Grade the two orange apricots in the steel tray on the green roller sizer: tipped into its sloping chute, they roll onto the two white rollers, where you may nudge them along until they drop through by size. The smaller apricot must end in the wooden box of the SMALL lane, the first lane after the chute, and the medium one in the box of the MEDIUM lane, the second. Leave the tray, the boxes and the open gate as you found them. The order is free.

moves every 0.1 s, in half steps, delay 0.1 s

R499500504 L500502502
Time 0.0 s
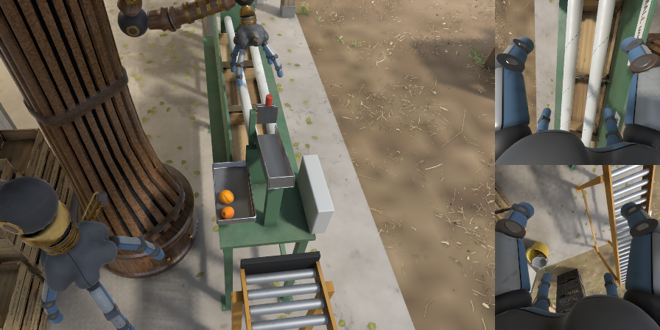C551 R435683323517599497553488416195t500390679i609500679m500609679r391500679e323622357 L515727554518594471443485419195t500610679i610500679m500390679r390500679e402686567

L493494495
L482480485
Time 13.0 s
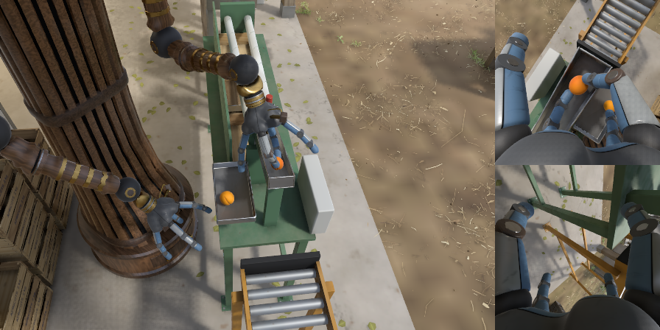C551 R454806417564575485541450424195t500390679i609500679m500609679r391500679e332684425 L528716432537582456480460410032t500526678i618500677m500474678r384500677e435688538

L498510502498500500500t500501500m500499500
Lt500502500
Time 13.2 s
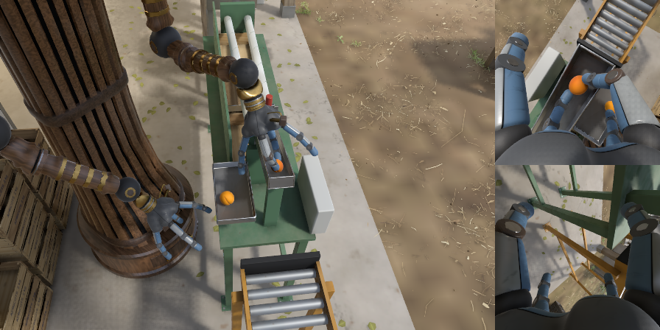C551 R454806417564575485541450424195t500390679i609500679m500609679r391500679e332684425 L528719432537582456480460410033t500526678i618500677m500473678r384500677e435688539

Lt500502500m500499500
Lt500505500i505500497m500496500r494500497
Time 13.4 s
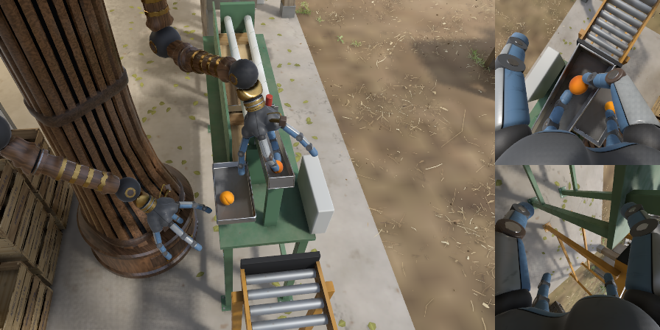C551 R454806417564575485541450424195t500390679i609500679m500609679r391500679e332684425 L528719432537581455480459411035t500527678i618500677m500472678r384500677e434688539

Lt500509500i516500491m500491500r483500491
Li517500490m500491501r479500487
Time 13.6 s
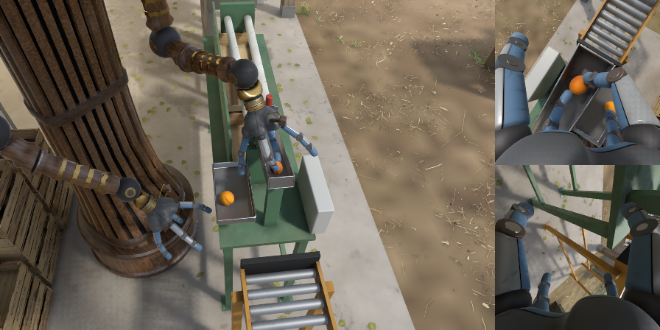C551 R454806417564575485541450424195t500390679i609500679m500609679r391500679e332684425 L528719432537581455480459411038t500529678i618500676m500471678r383500677e434688539

Lt500505501i516500489m500494501r480500486
Li512500491r487500490
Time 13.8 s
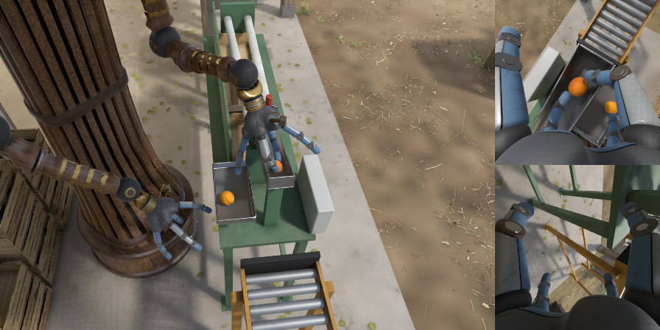C551 R454806417564575485541450424195t500390679i609500679m500609679r391500679e332684425 L528719432537581455480459411050t500535678i631500670m500465678r370500670e434688539

Li511500491r490500492
Lt500501500
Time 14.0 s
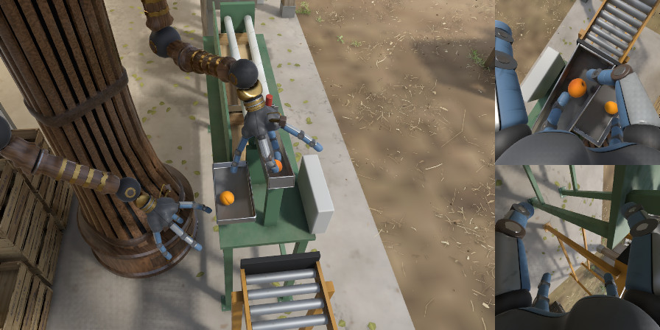C551 R454806417564575485541450424195t500390679i609500679m500609679r391500679e332684425 L528719432537581455480459411054t500537679i638500664m500463679r360500662e434688539

L498498502
L491478503i502500498
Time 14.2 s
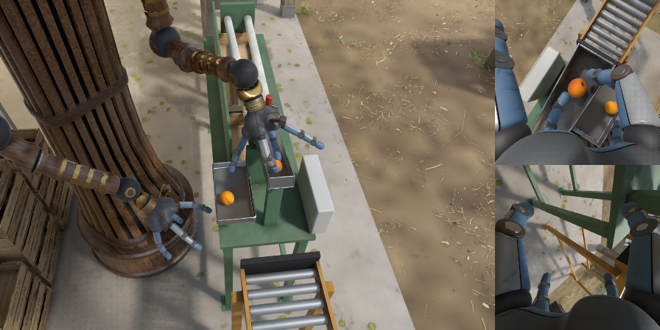C551 R454806417564575485541450424195t500390679i609500679m500609679r391500679e332684425 L528719432537581455480459411054t500537679i644500659m500463679r356500659e434688539

L481456505r499500499
L456452509502506500500
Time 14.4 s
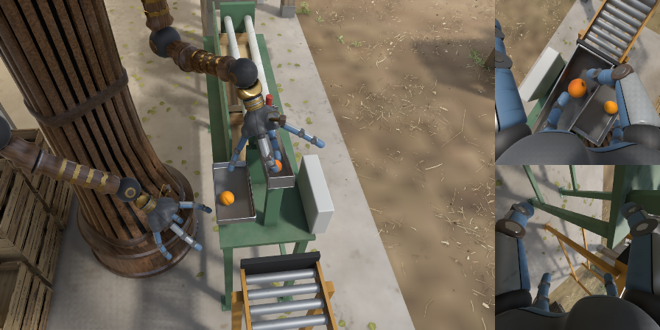C551 R454806417564575485541450424195t500390679i609500679m500609679r391500679e332684425 L527717432537581455480459411055t500537679i645500658m500463679r355500658e434688539

L431464510506512501500m500499500
L415488510508518503500
